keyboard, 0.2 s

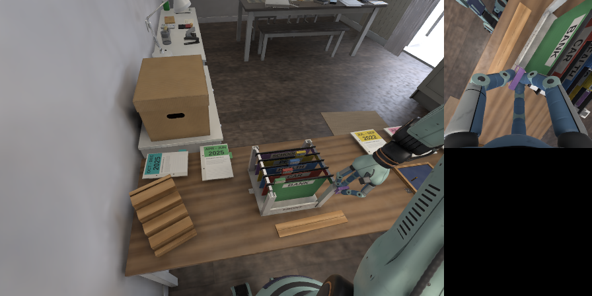R 413 585 310, -32 94 -7, -20 1 98, 4, tips 0 -13 145, 5 7 143, -6 7 143. Base. Camera 1538, 0 77 64, 100 0 0

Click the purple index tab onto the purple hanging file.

> a10 r23 w35 z17
